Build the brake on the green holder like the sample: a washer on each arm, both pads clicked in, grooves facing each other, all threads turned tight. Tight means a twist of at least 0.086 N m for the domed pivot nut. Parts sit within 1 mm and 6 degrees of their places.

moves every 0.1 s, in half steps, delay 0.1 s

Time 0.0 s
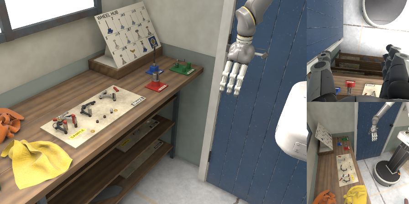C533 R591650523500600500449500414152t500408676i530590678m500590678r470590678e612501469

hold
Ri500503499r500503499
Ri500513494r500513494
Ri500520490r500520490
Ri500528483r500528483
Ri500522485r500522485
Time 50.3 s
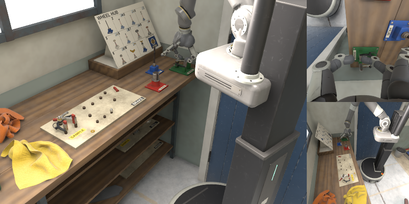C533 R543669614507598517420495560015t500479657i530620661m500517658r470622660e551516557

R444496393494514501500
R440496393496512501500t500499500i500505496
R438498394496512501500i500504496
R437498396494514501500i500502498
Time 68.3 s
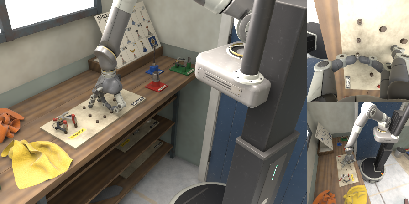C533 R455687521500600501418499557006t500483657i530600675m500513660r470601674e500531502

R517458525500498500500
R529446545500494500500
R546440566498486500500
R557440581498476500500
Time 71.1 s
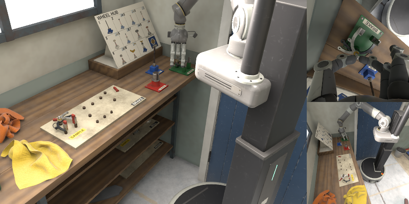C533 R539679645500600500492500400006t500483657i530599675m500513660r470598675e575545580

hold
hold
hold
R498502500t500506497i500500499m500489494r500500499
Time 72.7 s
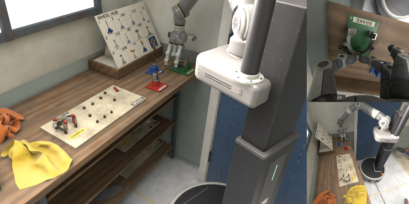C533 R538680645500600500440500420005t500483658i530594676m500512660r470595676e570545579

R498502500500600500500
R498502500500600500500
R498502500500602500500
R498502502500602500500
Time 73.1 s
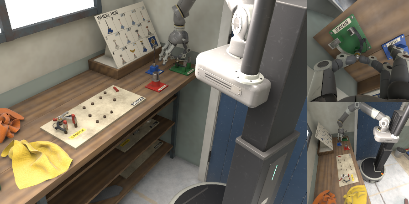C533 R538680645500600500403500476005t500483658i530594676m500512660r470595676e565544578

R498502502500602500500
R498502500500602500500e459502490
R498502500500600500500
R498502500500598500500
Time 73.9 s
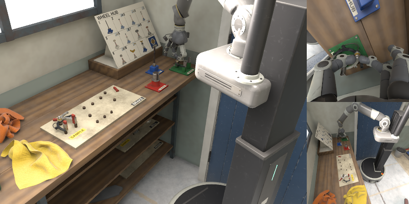C533 R539680646500600500466500594005t500483658i530594676m500512660r470595676e550545573

R498502500500508500500
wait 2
Rt500504498m500493496
Rt500500499m500499500
R498500500t500498500m500501500
R498498498500494500500t500497500m500503500
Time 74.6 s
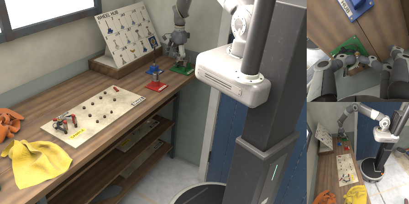C533 R539680646500600500470500595006t500483657i530594676m500512660r470595676e550545573

R501492496500472500500t500496500m500505500
R505486495500444500500i500502499m500505500r500502499
R504486497500420500500i500513493m500504500r500514493
R500492500500404500500i500517491r500520489
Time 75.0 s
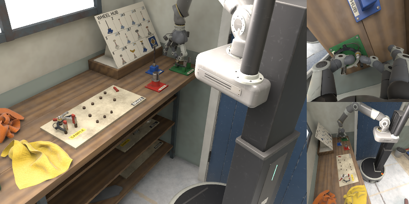C533 R539678645500600500442500581014t500479657i530595675m500517660r470596675e554542574

R500496502500398500500t500500501i500521487r500519488
R502498502500396500500i500514491r500515489
R502500502500394500500i500510493r500511492
R502500502500396500500i500507495r500507494
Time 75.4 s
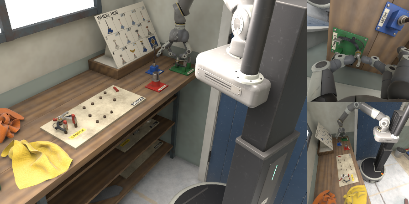C533 R539677645500600500403500525016t500479658i530616664m500519660r470617663e560541576

R502500502500396500500i500506495r500503497
R500500502500396500500r500502498
R498500500500396500500i500503498r500503497
R496502499500396500500r500503497
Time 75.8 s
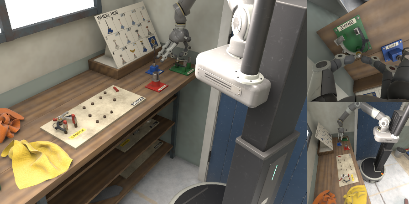C533 R539677646500600500422500438016t500479658i530624658m500519660r470621660e570543578

R497506496500398500500r500505496
R499508496500406500500
R500510498500422500500r500505496
R498512500500444500500t500505500m500496500
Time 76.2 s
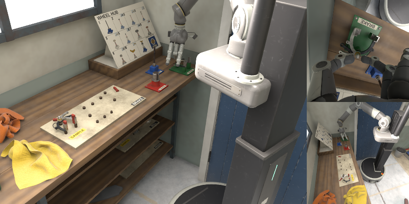C533 R539679645500600500485500401016t500479658i530625657m500519660r470623659e575545580

R500510500500470500500m500495500
R500506500t500505500m500495500
Rt500504500m500495500
Rt500499500m500499500
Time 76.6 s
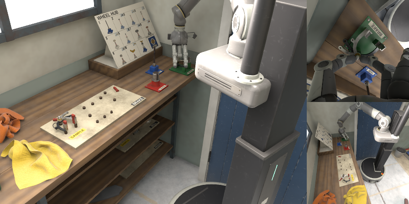C533 R539680645500600500506500400008t500483658i530625657m500514660r470625657e576547580

Rt500502498i500498501m500495497r500498502
R500502498500504500500i500496503r500496504
R500500500500528500500t500503498i500494505m500495497r500495504
R498500500500556500500t500504498i500494505m500494498r500496504
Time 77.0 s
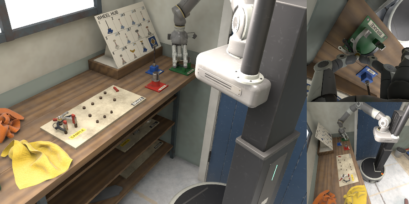C533 R539680645500600500496500400007t500483658i530621660m500513660r470621660e576546580

R498500500500580500500i500493505m500494497r500496504
R498500500500596500500t500505498i500492506m500493497r500493505e468490492
R498500500500602500500t500505497i500493505m500492496r500495504
R498500500500604500500t500506497i500493504m500491496
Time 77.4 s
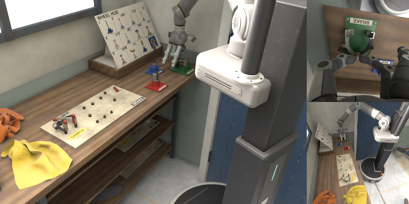C533 R538680645500600500432500426007t500483658i530612667m500513660r470612667e569545579

R500500500500606500500i500493504m500491495r500502499
R500500502500606500500t500507496i500494504m500490495r500501499
R500500502500604500500
R500500502500604500500t500508496i500495503m500488494r500498501
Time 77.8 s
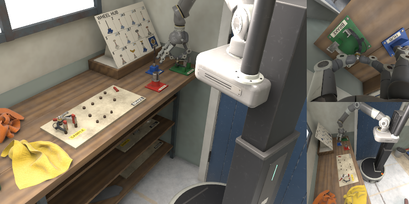C533 R538680645499600500400499499006t500483658i530605671m500513660r470612667e562544577

R500500502500606500500t500508495i500494503m500487493r500495503
R500500500500604500500t500509495i500494503r500493504
R500502500500600500500i500495503r500492505
R500502500500594500500i500496502r500492504
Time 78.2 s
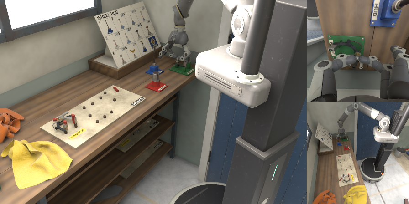C533 R538680645499600500431499572006t500483658i530599674m500513660r470606671e555544575

R500500500500578500500i500496502r500493504
R500500500500556500500
R500500500500530500500r500495502
hold
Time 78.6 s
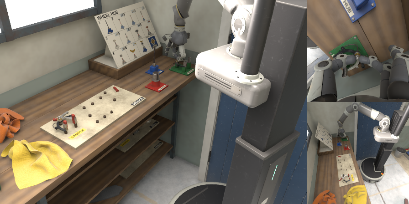C533 R538680646499600500469499595006t500483658i530595676m500513660r470598675e550544574

hold
Rt500507496m500490494r500499500
Rt500502499m500496499r500501500
Rt500499500m500501500
Rt500498500m500502500
Rt500496500m500504500
Rt500495500m500505500
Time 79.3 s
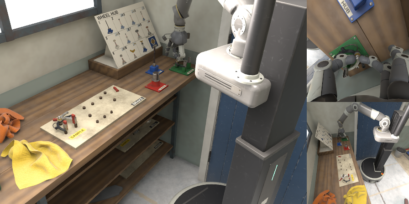C533 R538680645500600501469499595009t500482658i530595676m500514660r470597676e550544573

Rt500497500i500505497r500505497
Ri500517491r500516491
Ri500517491r500519488
Rt500501500i500516490r500516489
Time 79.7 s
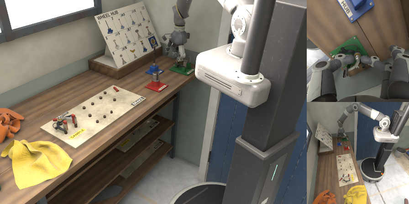C533 R538680645500600500469499595016t500479658i530606671m500518660r470607670e550544573

R502498500500496500500i500512491r500513490
R502490498500472500500i500510492r500509493
R503484495500446500500i500508493r500506495e512484500
R503486495500422500500e521486502
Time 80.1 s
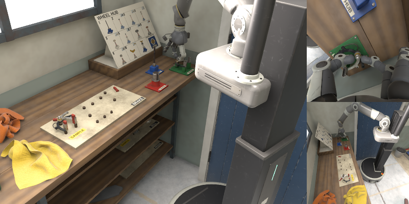C533 R539679645499600501455499589016t500479658i530621661m500519660r470622659e552542573

R502494498500404498500
R500498502500396498500r500501499
R501498504500396500500i500501499
R502500502500396500500
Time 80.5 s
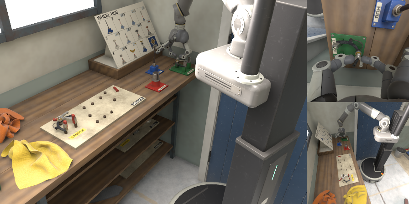C533 R539678645500600500406500535016t500479658i530624657m500519660r470624657e560541575

R502500502500394500500
R500500502500396500500
R500500502500396500500
R498500500500396500500
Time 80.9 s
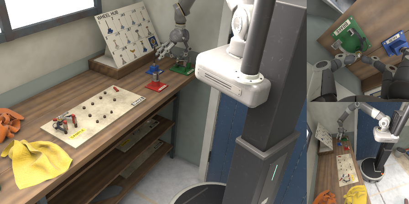C533 R539678645500600500407500464016t500479658i530625657m500519660r470624657e566542577

R496500499500396500500
R497504496500398500500
R499510496500406500500
R500512498500424500500
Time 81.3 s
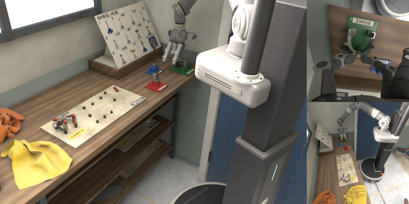C533 R539678645500600500470500405016t500479658i530625657m500519660r470624657e574544579

R500510500500444500500t500504500m500495500
R500508500500470500500t500505500
R500506498t500505500m500495500
R500502500500500500500t500504500m500495500
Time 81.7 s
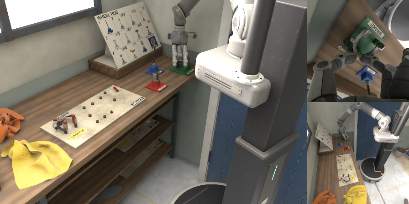C533 R539680645500600500505500400009t500482658i530625657m500515660r470624657e576546580

R500502498t500499499m500499499
Rt500502498i500498502m500495497r500498502
R500502498500506500500i500494505r500495504
R500502500500528500500t500503498i500493506m500495498r500494505
R500502500500556500500t500504498i500492506r500493505
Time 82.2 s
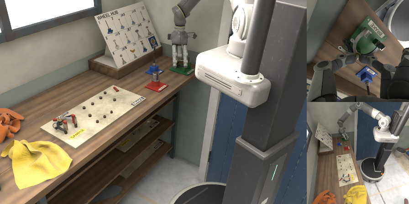C533 R539680645500600500501500400007t500482658i530621660m500513660r470621660e575546580

R498502500500580500500i500493505m500494498r500494505
R498502500500596500500i500493505m500493497r500494504
R498502500500604500500t500505498i500494504r500495504
R500502500500606500500t500506497i500494504m500492496r500493505
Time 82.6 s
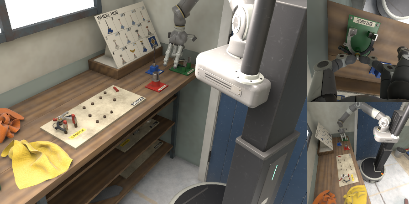C533 R538680645500600500449500414007t500482658i530614665m500513660r470615665e571545579

R500502500500606500500i500494504m500491496r500494504
R500502500498606500500i500494504m500490495r500493504
R500502500498606500500t500507496i500495503r500494504
R500502500500606500500i500495503m500489494r500494503
